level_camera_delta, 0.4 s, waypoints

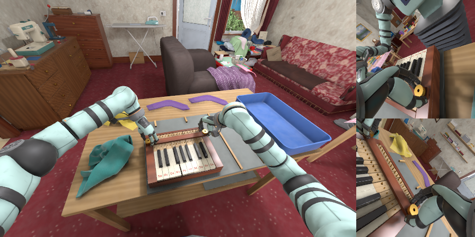R 143 457 396, 0 100 1, -52 0 86, 29, tips 12 19 104, 19 60 105, 5 62 105. L -113 458 336, -2 100 0, -86 -1 52, 30, tips 13 -18 105, 20 -61 106, 5 -60 105. Base. Head -12 33. Camera 546, 2 69 72, 100 -4 0

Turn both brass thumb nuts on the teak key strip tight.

R501499500500440500501t500499500i500501500m500500500 L498500501501400499502t500501500i500499500m501498500 B500500500 E501500
